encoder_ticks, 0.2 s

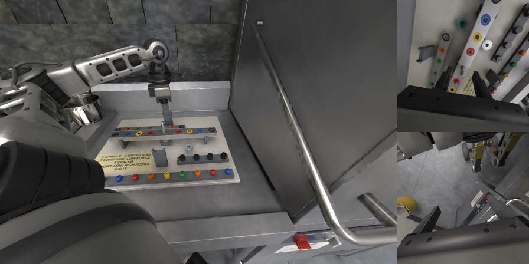R joints 155 76 -101 131 -41 116 -114, 210 -280 297, 0 0 -100, 0 100 0, 110. L joints 122 84 -110 104 -84 101 -15, 369 437 156, 1 0 -100, -58 -81 0, 47. Torso joints 302. Base. Head 40 38. Camera 106 56 417, 60 51 -62, 64 -77 0
3807,2907,893,3540,1579,3363,747,110,3441,3002,799,3231,1096,3196,1873,47,302,0,0,2048,2504,2481

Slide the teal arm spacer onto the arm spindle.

3807,2908,893,3542,1578,3363,747,110,3468,2959,730,3204,1106,3150,1987,47,303,0,0,2048,2502,2481
